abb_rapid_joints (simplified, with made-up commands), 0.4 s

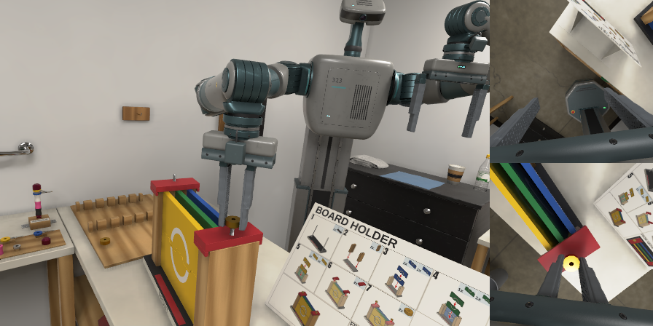R joints 75 33 -64 60 70 -99 -149, 764 -349 301, 0 0 -100, 15 99 0, 29. L joints 104 35 -83 116 -73 98 -97, 505 134 495, 0 0 -100, 0 -100 0, 128. Torso joints 888. Base. Camera 1304 -317 551, -97 -4 -24, -6 99 10
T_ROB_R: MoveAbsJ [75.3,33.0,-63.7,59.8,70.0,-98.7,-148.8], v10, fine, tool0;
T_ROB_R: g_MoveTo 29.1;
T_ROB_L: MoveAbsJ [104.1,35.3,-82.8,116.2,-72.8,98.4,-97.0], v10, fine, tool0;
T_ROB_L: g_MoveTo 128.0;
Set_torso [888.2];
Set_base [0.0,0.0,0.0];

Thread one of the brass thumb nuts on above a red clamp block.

T_ROB_R: MoveAbsJ [75.4,33.1,-63.6,60.3,70.1,-98.8,-148.5], v10, fine, tool0;
T_ROB_R: g_MoveTo 0.0;
Set_base [0.1,0.1,0.0];
